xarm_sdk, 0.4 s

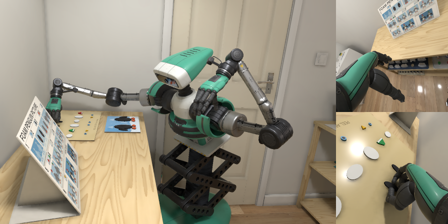R 627 -500 5, 0 1 -100, 51 86 0, 5, tips 17 32 106, 18 61 107, 6 44 70, -10 40 63, -21 39 57. L 339 330 273, 1 0 -100, -100 1 -1, 96, tips 15 12 123, 21 -106 124, 4 -106 125, -13 -107 122, -28 -104 102. Base. Camera 1089 1017 561, -61 -74 -29, -78 62 7
right.set_servo_cartesian([626.9, -499.8, 4.8, 179.7, -0.4, 149.7])
right.set_gripper_position(45)
right.move_thumb(17.5, 32.3, 105.7)
right.move_index(18.0, 61.0, 107.4)
right.move_middle(6.3, 43.9, 70.4)
right.move_ring(-9.9, 40.4, 62.8)
right.move_little(-21.4, 39.2, 57.0)
left.set_servo_cartesian([338.6, 330.4, 272.7, -179.4, 0.0, -90.4])
left.set_gripper_position(850)
left.move_thumb(15.1, 12.0, 123.1)
left.move_index(21.1, -105.7, 124.2)
left.move_middle(4.0, -106.2, 125.3)
left.move_ring(-12.5, -106.9, 121.5)
left.move_little(-28.1, -104.4, 102.2)
base.move(0.0, 0.0, 0.0)

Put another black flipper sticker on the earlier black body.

right.set_servo_cartesian([626.7, -499.8, 8.4, 179.7, -0.4, 149.7])
right.set_gripper_position(6)
right.move_thumb(17.5, 34.9, 104.8)
right.move_index(17.8, 58.1, 105.8)
right.move_middle(6.3, 43.8, 67.4)
right.move_ring(-9.9, 41.0, 59.9)
right.move_little(-21.0, 40.2, 53.8)
